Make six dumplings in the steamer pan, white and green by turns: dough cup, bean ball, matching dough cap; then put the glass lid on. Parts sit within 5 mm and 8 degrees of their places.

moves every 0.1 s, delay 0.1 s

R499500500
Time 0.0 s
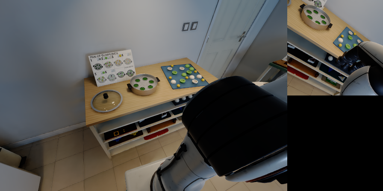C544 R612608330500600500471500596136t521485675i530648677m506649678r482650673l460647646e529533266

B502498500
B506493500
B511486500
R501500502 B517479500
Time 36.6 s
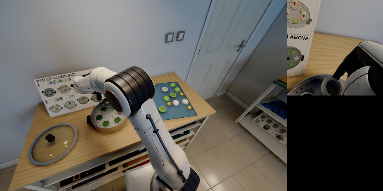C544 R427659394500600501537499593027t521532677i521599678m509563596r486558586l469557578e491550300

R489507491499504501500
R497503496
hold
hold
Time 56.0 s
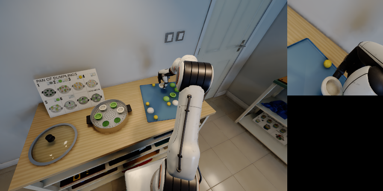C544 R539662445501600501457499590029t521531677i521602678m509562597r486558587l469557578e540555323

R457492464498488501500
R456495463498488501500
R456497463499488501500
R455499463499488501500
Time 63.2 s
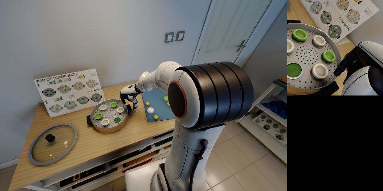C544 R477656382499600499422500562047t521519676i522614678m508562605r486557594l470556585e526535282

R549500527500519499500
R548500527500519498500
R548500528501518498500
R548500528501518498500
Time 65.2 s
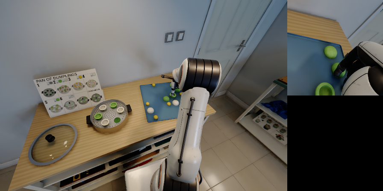C544 R566672435499600500540501592047t521519676i522614678m508562605r486557594l470556585e540551317

R500500500
hold
hold
hold
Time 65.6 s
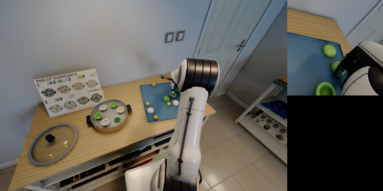C544 R567673435500600500542500591047t521519676i522614678m508562605r486557594l470556585e540551318

R499499498
hold
hold
hold
R500509497t500503500i499498500
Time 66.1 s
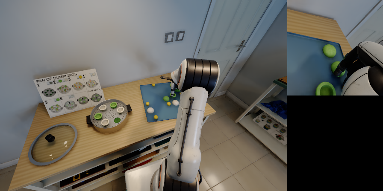C544 R566673435500600501542499591047t521519676i522614678m508562605r486557594l470556585e540551318

R501518497t500506500i499495500
R501520497i500495500
R500513498500500500500t500504500i500495500
Rt500504500i500495500
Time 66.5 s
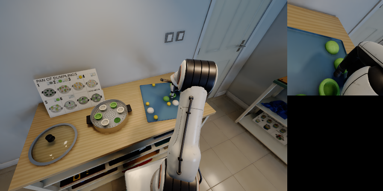C544 R567679435500600500542500591040t521524677i521610678m508562605r486557594l470556585e541553320

R500500499t500504500i500495500
R500499499t500504500i500495500
Rt500504500i500495500
Rt500504500i500495500
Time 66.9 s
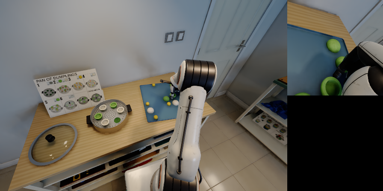C544 R567681435500600500542500591033t521528677i521604678m509562605r486557594l470556585e541554321

Rt501500500i500499500
Rt500503499i500496499m500500498r500500498l500500498
R500497499m500500496r500500496l500500496
R500489499t500504499i500496499m500500495r500500496
R498478498m500500496r500501496l501501497
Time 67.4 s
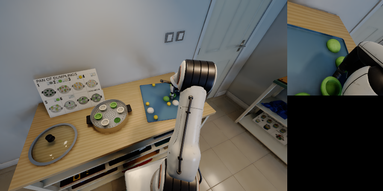C544 R566680435500600500542500591030t521530676i521601678m509562602r486557591l469556582e541554321

R490466493500501500500m500500496l501501497
R480461487500502500500r499501497
R470465481500502500500
R462474476499502500500
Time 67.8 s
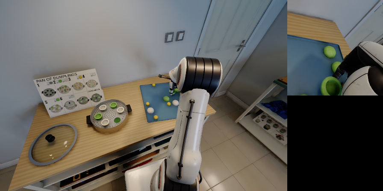C544 R561666431500600501544499590029t521530676i521601678m509562597r486558587l470557579e538548313

R456482473499502500500
R455487472499503500500
R454492471
R454494471499502501500
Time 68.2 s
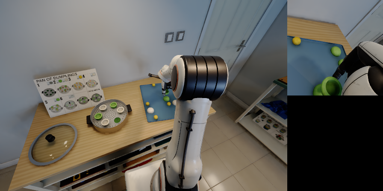C544 R543659420501600501547498588029t521531676i521601678m509562597r486558587l470557578e531541301

R453497470498503501500
R453499471498503501500
R453500471499502501500
R454500471499502501500
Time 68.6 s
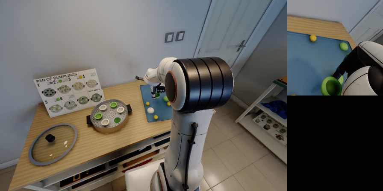C544 R523658408501600501551499586029t521531676i521601678m509562597r486558587l470557578e526537291

R454500471498503501500
R455501472
R454501471499502501500
R454500471499502501500
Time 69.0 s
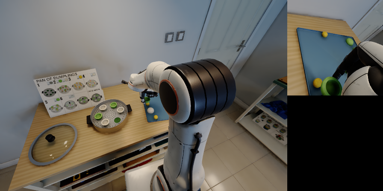C544 R503658395500600501554499584029t521531676i521601678m509562597r486558587l470557578e523536285

R454501471498502501500
R454501471498502501500
R454501471498503501500
R454501472
